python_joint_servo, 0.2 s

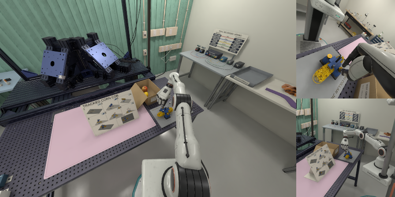R joints 8 73 35 -101 -140 89, 671 -13 99, -10 8 -99, -72 68 13, 0, tips 20 50 175, 24 77 179, 9 61 104, -13 57 93, -31 55 84. Torso joints 579. Base. Camera 25 154 848, 71 -2 -71, -3 -100 0
arm.servo_j([0.145, 1.281, 0.605, -1.771, -2.441, 1.555])
arm.gripper.move(0.000)
arm.move_thumb(0.020, 0.050, 0.175)
arm.move_index(0.024, 0.077, 0.179)
arm.move_middle(0.009, 0.061, 0.104)
arm.move_ring(-0.013, 0.057, 0.093)
arm.move_little(-0.031, 0.055, 0.084)
torso.move(0.579)
base.move(0.000, 0.000, 0.000)

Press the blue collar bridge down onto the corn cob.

arm.servo_j([0.153, 1.265, 0.648, -1.805, -2.374, 1.515])
arm.move_thumb(0.020, 0.049, 0.175)
arm.move_index(0.024, 0.075, 0.179)
arm.move_middle(0.009, 0.062, 0.105)
arm.move_ring(-0.013, 0.057, 0.094)
arm.move_little(-0.030, 0.055, 0.085)
